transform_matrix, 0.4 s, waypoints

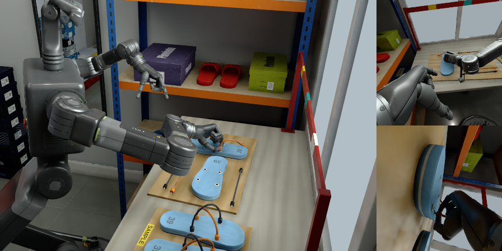R 589 -138 39, 54 -67 -51, 81 58 9, 1, tips 17 35 106, 18 57 108, 6 45 63, -10 43 56, -22 41 51. L 390 114 188, -19 -46 -87, -93 37 0, 72, tips 15 12 123, 15 -105 124, 6 -43 74, -10 -40 66, -22 -39 59. Base. Camera -29 -1215 766, 36 82 -45, 92 -39 3
right matrix: -0.239 0.808 0.539 0.589 0.456 0.583 -0.673 -0.138 -0.858 0.085 -0.507 0.039; gripper: 0.001; thumb: 0.017 0.035 0.106; index: 0.018 0.057 0.108; middle: 0.006 0.045 0.063; ring: -0.010 0.043 0.056; little: -0.022 0.041 0.051
left matrix: -0.322 -0.928 -0.187 0.390 -0.805 0.372 -0.463 0.114 0.499 0.001 -0.867 0.188; gripper: 0.072; thumb: 0.015 0.012 0.123; index: 0.015 -0.105 0.124; middle: 0.006 -0.043 0.074; ring: -0.010 -0.040 0.066; little: -0.022 -0.039 0.059
base: 0.000 0.000 0.000

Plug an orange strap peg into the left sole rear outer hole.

right matrix: -0.228 0.807 0.545 0.588 0.461 0.583 -0.669 -0.139 -0.858 0.098 -0.505 0.028; gripper: 0.000; thumb: 0.021 0.054 0.095; index: 0.023 0.038 0.094; ring: -0.011 0.042 0.056; little: -0.021 0.041 0.051
left matrix: -0.321 -0.928 -0.188 0.390 -0.805 0.372 -0.462 0.114 0.499 0.003 -0.867 0.188; index: 0.015 -0.106 0.124; ring: -0.010 -0.040 0.067; little: -0.021 -0.039 0.059
